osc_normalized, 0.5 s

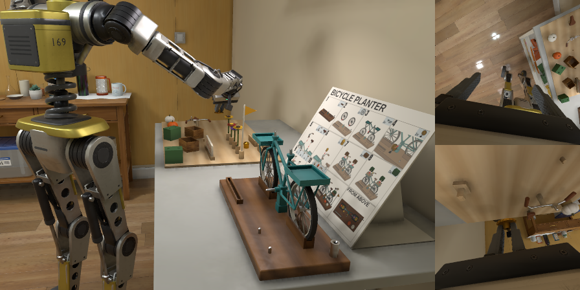R 609 -241 95, 46 54 -71, -76 65 -1, 15. L 354 196 381, 0 0 -100, 0 -100 0, 110. Base. Camera -742 -933 404, 85 44 -30, 46 -89 1

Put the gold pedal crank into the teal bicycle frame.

[-0.003, -0.002, 0.105, 0.000, 0.000, 0.000, 1.00, 0.000, 0.000, 0.000, 0.000, 0.000, 0.000, -1.00, 0.000, 0.000, -0.002]
